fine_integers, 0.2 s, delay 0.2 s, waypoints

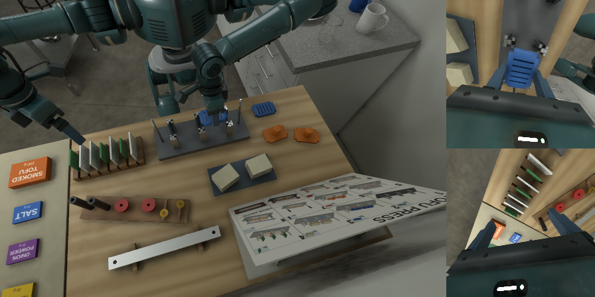R 410 -352 214, 0 0 -100, 70 71 0, 110. L 396 33 108, 0 1 -100, -100 0 0, 55. Base. Camera 794 -44 669, -44 12 -89, 28 96 -1
41030,-35239,21447,11917,29031,-43,11000,39600,3344,10797,-22182,22178,65,5490,0,0,0

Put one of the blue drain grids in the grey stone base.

41010,-35237,21426,11919,29033,-46,11000,39618,3397,6994,-22123,22117,52,4555,-13,31,2
